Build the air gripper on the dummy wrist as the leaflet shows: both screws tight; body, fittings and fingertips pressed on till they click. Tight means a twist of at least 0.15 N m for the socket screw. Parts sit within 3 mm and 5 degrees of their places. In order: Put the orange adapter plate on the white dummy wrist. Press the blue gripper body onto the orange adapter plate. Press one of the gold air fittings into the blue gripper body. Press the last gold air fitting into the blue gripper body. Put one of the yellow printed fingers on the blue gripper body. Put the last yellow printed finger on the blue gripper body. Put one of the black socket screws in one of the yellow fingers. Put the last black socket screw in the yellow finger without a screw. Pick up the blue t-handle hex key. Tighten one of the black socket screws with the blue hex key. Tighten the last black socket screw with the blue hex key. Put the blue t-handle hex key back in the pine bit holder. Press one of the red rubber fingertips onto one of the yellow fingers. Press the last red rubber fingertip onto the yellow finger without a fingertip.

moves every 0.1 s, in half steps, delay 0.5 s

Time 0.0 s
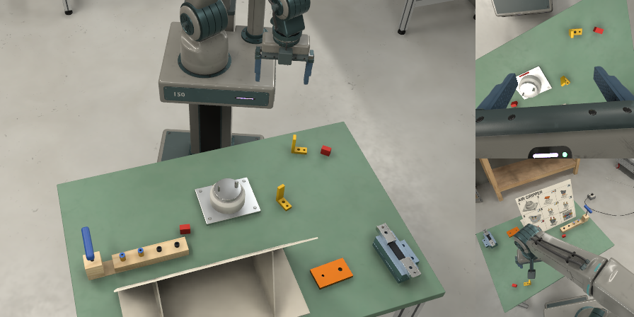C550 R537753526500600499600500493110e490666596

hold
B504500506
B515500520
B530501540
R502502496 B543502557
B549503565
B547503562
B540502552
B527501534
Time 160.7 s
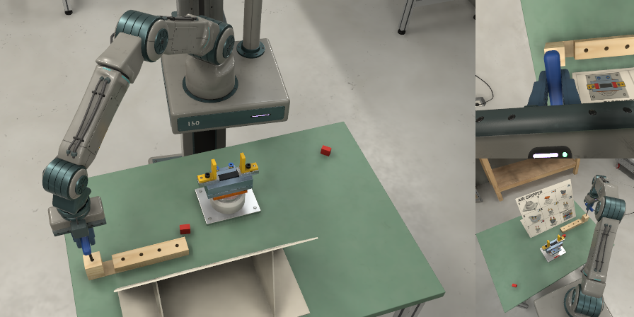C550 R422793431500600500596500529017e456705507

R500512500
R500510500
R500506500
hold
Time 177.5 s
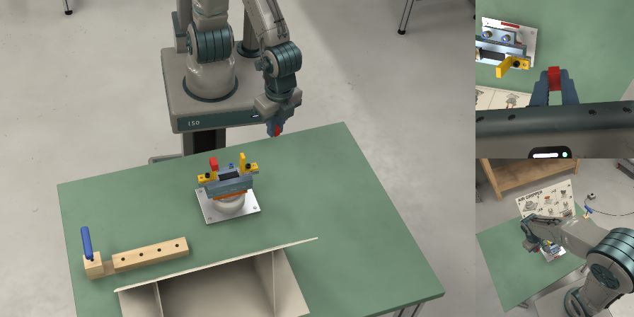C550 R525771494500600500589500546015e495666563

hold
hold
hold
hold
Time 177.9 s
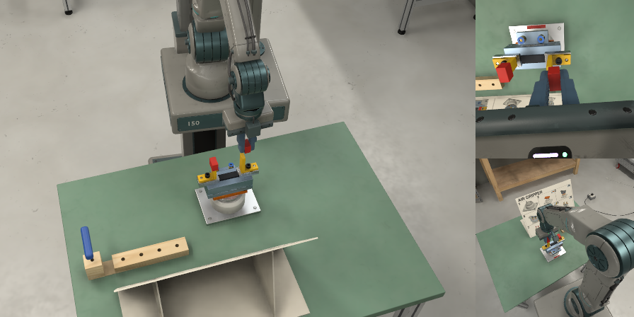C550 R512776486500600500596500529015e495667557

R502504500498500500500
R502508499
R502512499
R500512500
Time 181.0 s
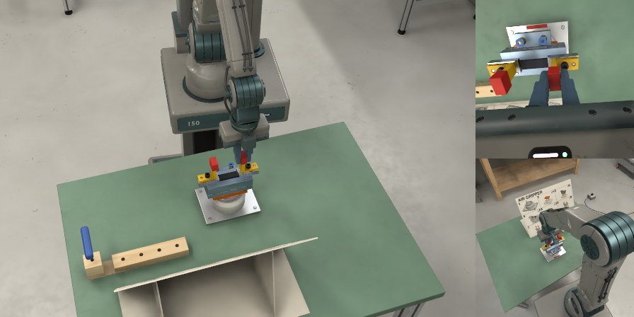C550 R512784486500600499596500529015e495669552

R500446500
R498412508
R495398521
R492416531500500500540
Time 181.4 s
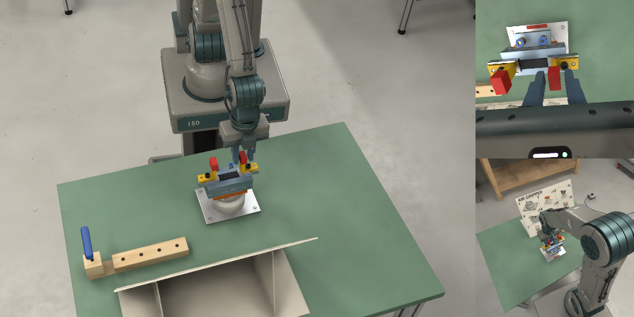C550 R512784486500600499596500529027e495669552

R491452537500500500540
R493482529500500500540
R496496516502500500524
hold
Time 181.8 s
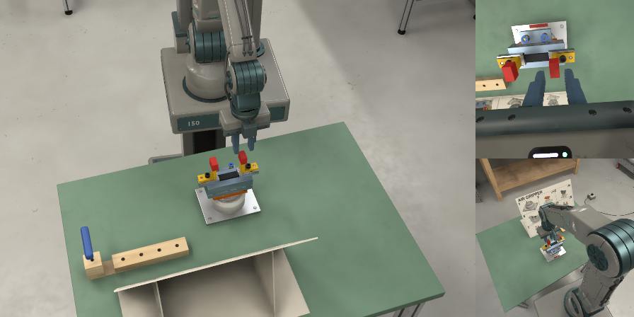C550 R512769488500600499596500529027e494666563

hold
hold
hold
hold
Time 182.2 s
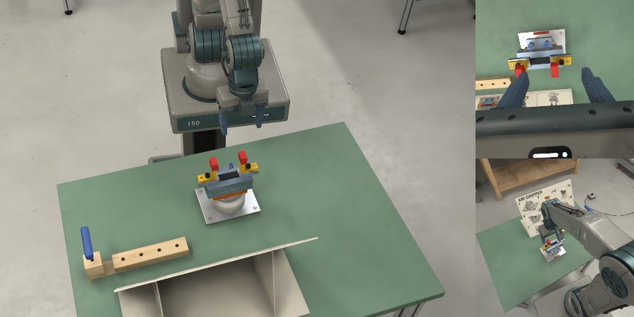C550 R511762493500600499596500529089e493666572

hold
hold
hold
hold
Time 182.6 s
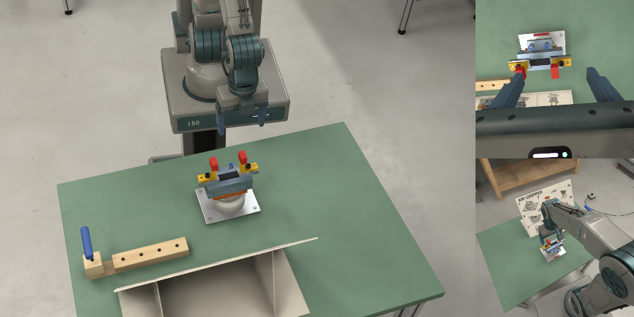C550 R511762493500600499596500529089e493666571

hold
hold
hold
hold
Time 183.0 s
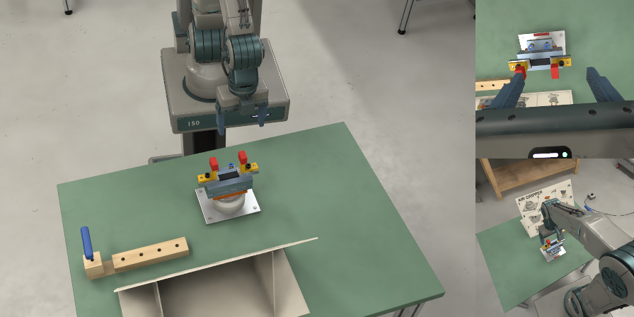C550 R511762493500600499596500529089e493666571

hold
hold
hold
hold
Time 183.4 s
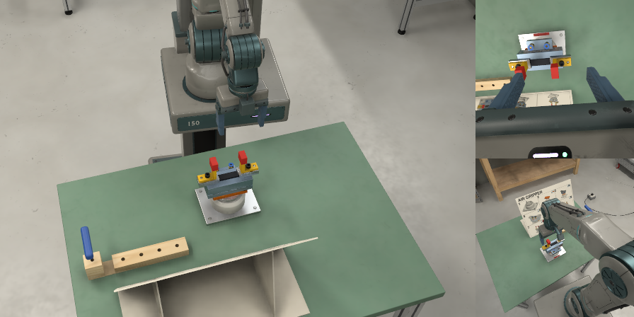C550 R511762493500600499596500529089e493666571

done
